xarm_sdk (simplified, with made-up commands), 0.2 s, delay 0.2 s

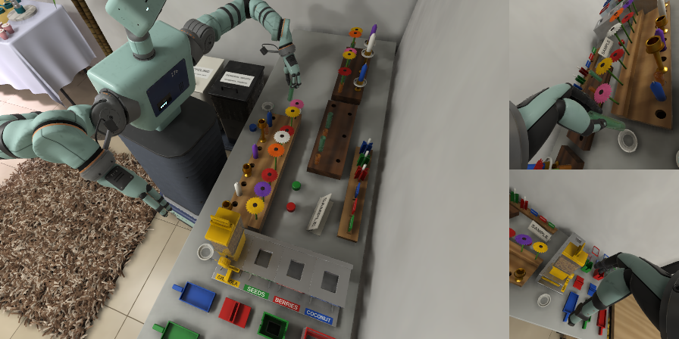R 428 -365 392, -2 5 -100, 100 -2 -2, 81, tips 13 -10 103, 18 89 104, 3 90 105. L 418 335 177, 0 0 -100, -89 45 0, 11, tips 13 -27 104, 17 -48 105, 3 -52 106. Base. Camera 793 -448 898, -34 43 -84, 85 53 -7
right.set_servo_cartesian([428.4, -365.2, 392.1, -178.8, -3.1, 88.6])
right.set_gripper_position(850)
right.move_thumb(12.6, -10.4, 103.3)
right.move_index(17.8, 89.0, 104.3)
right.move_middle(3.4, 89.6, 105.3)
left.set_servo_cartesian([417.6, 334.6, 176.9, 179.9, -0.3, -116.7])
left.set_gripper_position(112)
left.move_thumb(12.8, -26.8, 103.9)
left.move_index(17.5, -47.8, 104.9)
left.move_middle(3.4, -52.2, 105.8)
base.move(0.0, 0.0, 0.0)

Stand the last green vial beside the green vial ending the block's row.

right.set_servo_cartesian([428.6, -365.3, 392.2, -178.8, -3.1, 88.6])
right.move_thumb(12.6, -10.3, 103.3)
left.set_servo_cartesian([496.5, 393.2, 198.2, 180.0, 0.3, -113.1])
left.set_gripper_position(0)
left.move_thumb(13.0, -37.8, 100.7)
left.move_index(17.0, -41.9, 102.9)
left.move_middle(3.3, -46.2, 102.6)
base.move(-0.1, -0.1, 0.0)
